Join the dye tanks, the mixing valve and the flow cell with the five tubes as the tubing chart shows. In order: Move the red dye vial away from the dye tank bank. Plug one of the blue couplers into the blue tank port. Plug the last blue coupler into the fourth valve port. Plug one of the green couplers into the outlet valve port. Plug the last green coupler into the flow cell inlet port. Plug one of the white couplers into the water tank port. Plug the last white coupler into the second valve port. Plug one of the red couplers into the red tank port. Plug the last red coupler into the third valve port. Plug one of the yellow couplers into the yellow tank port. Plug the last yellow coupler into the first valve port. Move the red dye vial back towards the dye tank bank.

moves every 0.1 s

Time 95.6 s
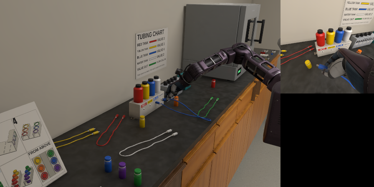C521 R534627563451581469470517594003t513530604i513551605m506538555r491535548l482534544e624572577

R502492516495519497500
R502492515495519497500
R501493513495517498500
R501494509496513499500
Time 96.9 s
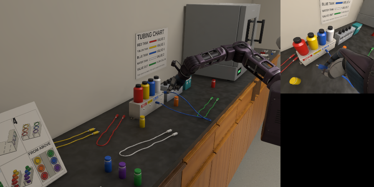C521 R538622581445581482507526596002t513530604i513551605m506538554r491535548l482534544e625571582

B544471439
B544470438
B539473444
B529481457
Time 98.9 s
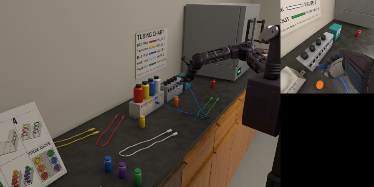C521 R563631641440580497536531588002t513530604i513551605m506538554r491535548l482534544e648577614

R529530542498511502500e517519509
R529530542498512502500e516521508
R526530542498511503500e510522507
R522528541498510503500
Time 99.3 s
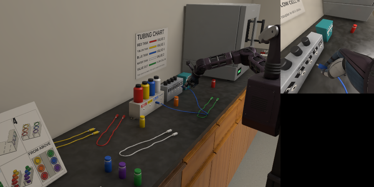C521 R576645660437578504549536580003t514529605i513551605m506538554r491535548l482534544e653585617

R509523533499507502500t499507498
R496516523500504501500t499509497i501492497
R490507511500502500500t499510497i501490496m500500499l500501499
R493502503t501511497i502489496r500501499
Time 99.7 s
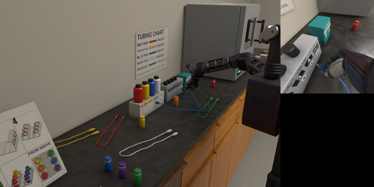C521 R577652671436577507553538576002t513529604i513550605m506538554r491536548l482534544e649592618

Rt501510497i502490497
Rt501506498i501495498m500500499
Rt500506498
Rm500500501r500499500
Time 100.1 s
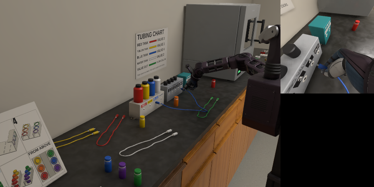C521 R576652671436577507554538575003t513529605i513551605m506538553r491536548l482535543e649592618

Rr500499501
hold
hold
R500499499
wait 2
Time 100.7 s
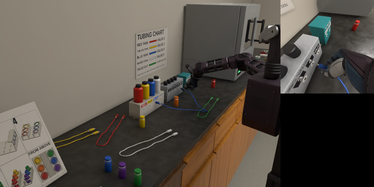C521 R576652671436577507554538575003t513529604i513551605m506538554r491535549l482535543e648592618

hold
hold
hold
hold
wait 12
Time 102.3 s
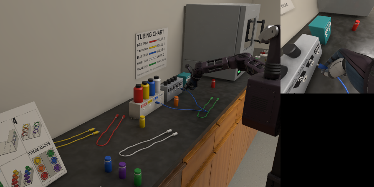C521 R576652671436577507554538575003t513529604i513551605m506538554r491535549l482535543e648592618

hold
hold
hold
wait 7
R499499500500499499500
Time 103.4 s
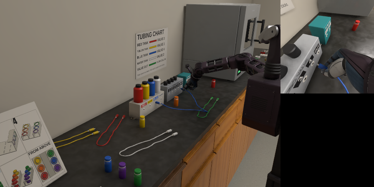C521 R576652671436577507554538575003t513529604i513551605m506538554r491535549l482535543e648592618

R498499501499497498500
R497499501499496498500
R498499501499497498500
R498498501499497498500
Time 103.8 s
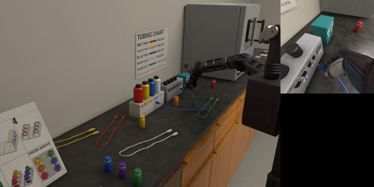C521 R575652672438578504552537577003t513529604i513551605m506538554r491535549l482535543e647593617

R498498501499497498500
R497499501499497498500
R497499501499497498500
R496499502499497498500
